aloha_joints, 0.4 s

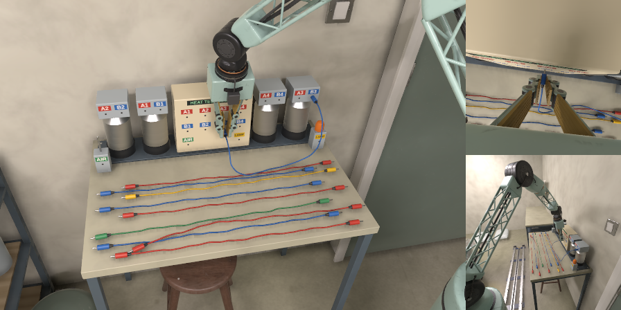R joints 50 36 95 -13 40 49, 541 -693 116, 0 -22 -98, -100 1 0, 12. Torso joints 15. Base. Camera 772 299 847, -20 -75 -63, -97 22 4
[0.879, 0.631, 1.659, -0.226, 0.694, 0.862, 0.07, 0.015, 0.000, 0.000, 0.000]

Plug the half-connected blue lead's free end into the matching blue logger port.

[0.894, 0.650, 1.622, -0.221, 0.706, 0.840, 0.00, 0.015, 0.000, 0.000, 0.001]
